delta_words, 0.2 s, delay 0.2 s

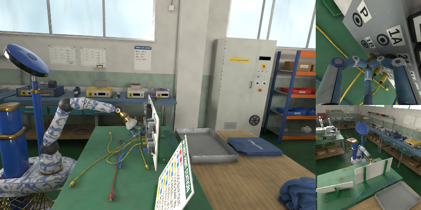R -91 553 1298, 70 72 4, 41 -36 -84, 6, tips 0 -11 131, 9 5 130, -10 6 132. Base. Camera 647, 1 24 97, 100 -4 0

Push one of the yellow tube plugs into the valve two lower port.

R right 3 down 2 near 1 tipaway 0 close 3t500501500i501500500m502499499 B500500500
